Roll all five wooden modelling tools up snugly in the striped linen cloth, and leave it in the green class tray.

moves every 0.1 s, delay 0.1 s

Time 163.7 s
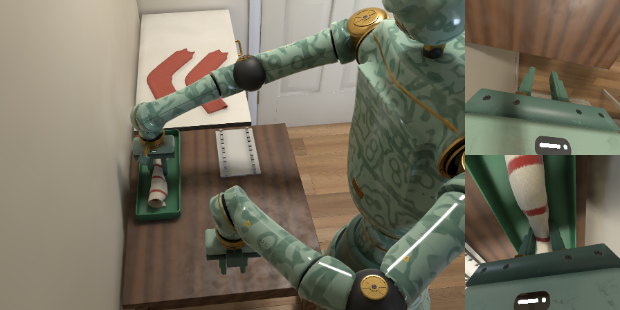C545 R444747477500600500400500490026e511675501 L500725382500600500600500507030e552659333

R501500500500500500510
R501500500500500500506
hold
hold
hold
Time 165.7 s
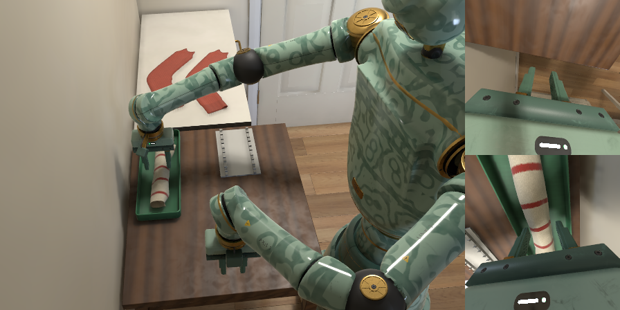C545 R445738477500600500400500490052e510673508 L500725382500600500600500507030e552659333

R527464502499500499506
R533469503
R534473503500500499508e507488533
R529479502
R522484501
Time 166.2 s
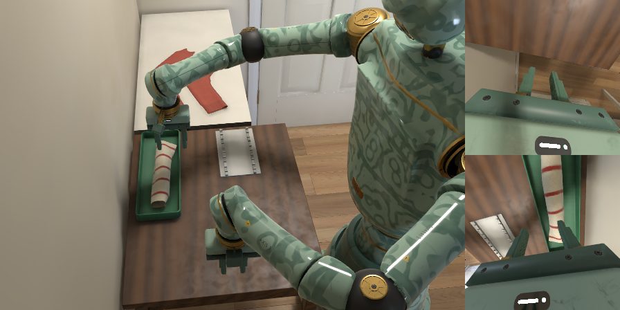C545 R459719478499600500400499490060e513669527 L500725382500600500600500507030e552659333

R513492500
hold
hold
hold
hold
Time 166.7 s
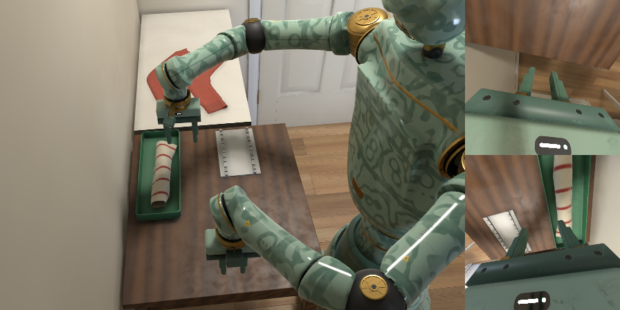C545 R464715478500600500400500490060e514666532 L500725382500600500600500507030e552659333

hold
hold
hold
hold
hold
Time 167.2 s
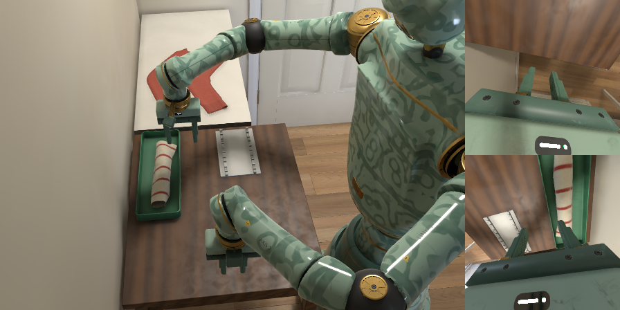C545 R464715478500600500400500490060e514666532 L500725382500600500600500507030e552659333

hold
hold
hold
hold
hold
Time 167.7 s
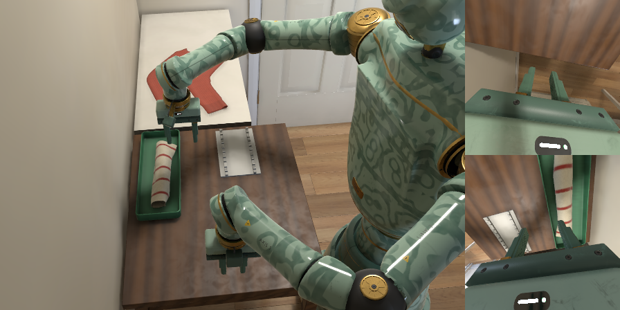C545 R464715478500600500400500490060e514666532 L500725382500600500600500507030e552659333

done
